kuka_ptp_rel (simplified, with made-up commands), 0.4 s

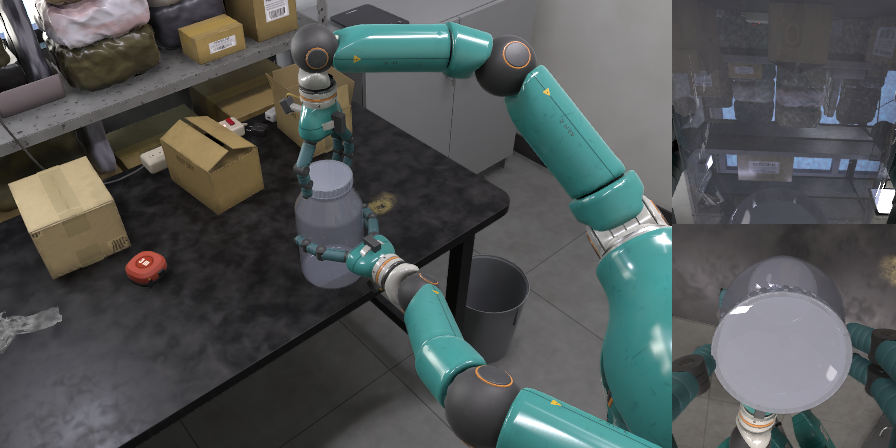R joints 0 141 32 63 -49 97 -47, 537 -434 233, 0 0 -100, -62 -79 1, 83, tips 0 -52 145, 12 47 146, -12 48 146. L joints 132 -4 -101 61 -14 -40 36, 532 -428 118, 57 -82 -1, 82 57 0, 118, tips 0 70 146, 12 -65 147, -12 -65 147. Torso joints 277. Camera 529 439 872, 0 -76 -65, -100 5 -5

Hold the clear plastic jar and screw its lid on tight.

R: PTP_REL {A1 1.86, A2 1.56, A3 -4.40, A4 0.58, A5 2.67, A6 -1.44, A7 46.89}
R: GRIP(67.8)
L: GRIP(103.3)
